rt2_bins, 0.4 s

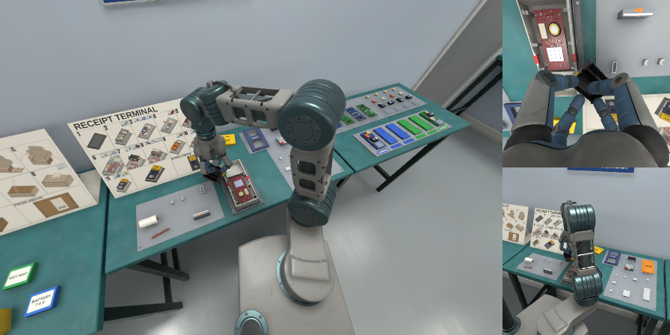R 418 269 106, 0 0 -100, 48 88 0, 45, tips 0 -31 157, 17 0 152, 0 33 157, -17 0 152. Base. Camera 13 159 637, 59 -4 -81, -6 -100 0

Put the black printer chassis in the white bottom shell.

0 150 102 128 127 128 225 208 128 128 128 128 128 128 128 128 128 128 128 128 128 128 128
